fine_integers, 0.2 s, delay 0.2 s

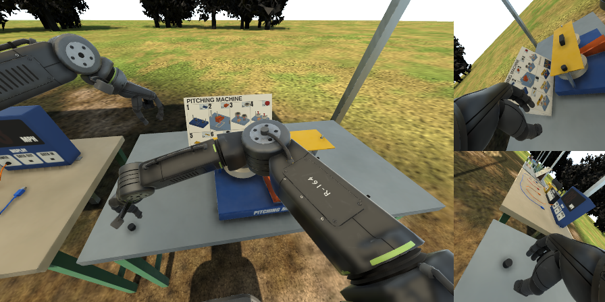R 398 253 89, -1 -1 -100, 40 92 -1, 47, tips 13 9 105, 17 69 106, 3 69 105, -11 69 102, -23 71 92. L 581 162 307, 0 0 -100, -65 76 0, 30, tips 13 -18 105, 20 -61 106, 5 -61 105, -8 -34 55, -18 -33 50. Base. Camera 138 -9 541, 74 -10 -66, -13 -99 0
39785,25296,8878,-6438,-30688,188,4680,1260,948,10461,1713,6873,10561,296,6902,10537,-1052,6948,10185,-2317,7078,9156,58077,16186,30736,10797,-29465,1,3035,1259,-1805,10467,1963,-6107,10585,520,-6094,10529,-838,-3378,5511,-1785,-3264,4976,0,0,0

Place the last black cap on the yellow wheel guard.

39171,28114,5578,-5511,-30946,66,4679,1275,937,10455,1709,6889,10562,299,6905,10534,-1049,6951,10181,-2326,7043,9132,58059,16191,30746,10798,-29464,12,3041,1260,-1745,10489,2047,-6147,10569,522,-6077,10615,-841,-3381,5526,-1749,-3257,4943,8,-9,1
